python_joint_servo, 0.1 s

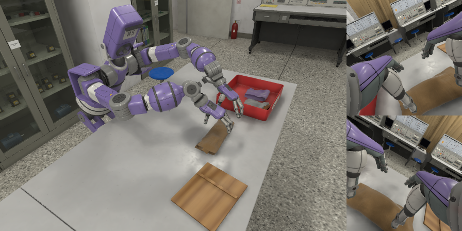R joints 127 20 -79 66 63 -65 48, 734 -42 911, 7 15 -99, 99 6 8, 96, tips 15 -12 123, 21 106 124, 4 106 126, -12 106 121. L joints 144 23 -111 66 89 -45 49, 738 69 911, 7 -21 -98, -100 6 -8, 96, tips 15 12 123, 21 -105 124, 4 -106 126, -13 -107 122. Torso joints 261. Base. Camera 1002 -810 1543, -45 68 -59, 85 53 -4
right.servo_j([2.223, 0.354, -1.372, 1.151, 1.095, -1.133, 0.832])
right.gripper.move(0.096)
right.move_thumb(0.015, -0.012, 0.123)
right.move_index(0.021, 0.106, 0.124)
right.move_middle(0.004, 0.106, 0.126)
right.move_ring(-0.012, 0.106, 0.121)
left.servo_j([2.514, 0.404, -1.939, 1.158, 1.557, -0.791, 0.857])
left.gripper.move(0.096)
left.move_thumb(0.015, 0.012, 0.123)
left.move_index(0.021, -0.105, 0.124)
left.move_middle(0.004, -0.106, 0.126)
left.move_ring(-0.013, -0.107, 0.122)
torso.move(0.261)
base.move(0.000, 0.000, 0.000)

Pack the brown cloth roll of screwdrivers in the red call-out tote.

right.servo_j([2.214, 0.376, -1.376, 1.179, 1.089, -1.150, 0.852])
right.move_index(0.021, 0.105, 0.124)
right.move_middle(0.004, 0.107, 0.126)
left.servo_j([2.518, 0.391, -1.957, 1.174, 1.533, -0.811, 0.903])
left.move_index(0.021, -0.106, 0.124)
